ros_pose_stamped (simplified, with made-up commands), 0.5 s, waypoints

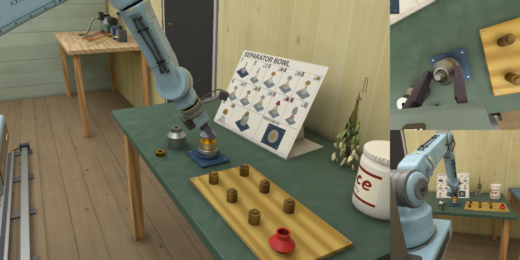R 706 -19 77, 55 -4 -83, -7 -100 1, 46. Base. Camera 287 -787 449, 40 83 -38, 90 -43 0
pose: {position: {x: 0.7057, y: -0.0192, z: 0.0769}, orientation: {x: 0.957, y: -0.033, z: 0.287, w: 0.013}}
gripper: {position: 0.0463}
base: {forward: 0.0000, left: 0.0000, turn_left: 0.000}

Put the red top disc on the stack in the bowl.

pose: {position: {x: 0.7059, y: -0.0198, z: 0.0617}, orientation: {x: 0.957, y: -0.033, z: 0.288, w: 0.012}}
gripper: {position: 0.0585}
base: {forward: 0.0000, left: 0.0002, turn_left: 0.000}
